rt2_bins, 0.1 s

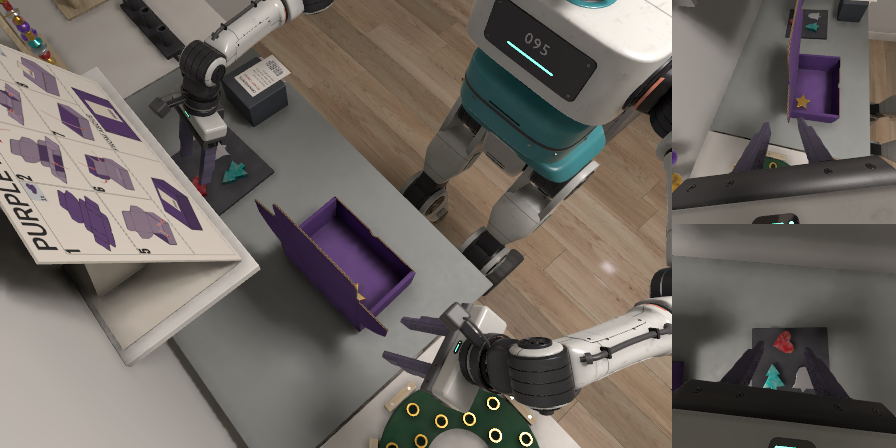R 675 -356 903, 34 -3 -94, -9 -100 0, 73. L 619 200 1017, 16 -52 -84, -94 -33 2, 50. Base. Camera 786 244 1767, -26 -32 -91, -76 64 0

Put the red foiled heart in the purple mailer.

0 130 127 115 128 128 128 109 128 128 128 128 128 128 155 128 128 128
